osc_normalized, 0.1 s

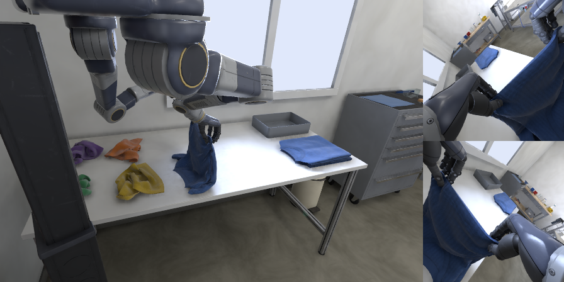R 458 147 1042, 11 0 -99, 99 5 11, 3, tips 10 33 125, 22 50 126, 4 52 127, -12 47 122, -28 48 109. L 525 344 1044, 9 -6 -99, -82 55 -11, 0, tips 23 -37 125, 22 -54 127, 5 -49 126, -11 -43 120, -27 -49 109. Base. Camera -104 -548 1491, 57 69 -46, 78 -62 4

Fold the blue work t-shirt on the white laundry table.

[0.051, -0.011, -0.036, 0.000, 0.000, 0.000, 1.00, 0.000, 0.000, 0.000, 0.000, 0.000, 0.000, 0.000, 0.000, 0.000, 0.000, 0.000, 0.000, 0.000, 0.000, 0.000, 0.052, -0.015, -0.038, -0.005, 0.009, 0.007, 1.00, 0.000, 0.000, 0.000, 0.000, 0.000, 0.000, 0.000, 0.000, 0.000, 0.000, 0.000, 0.000, 0.000, 0.000, 0.000, 0.000, 0.000, 0.000]
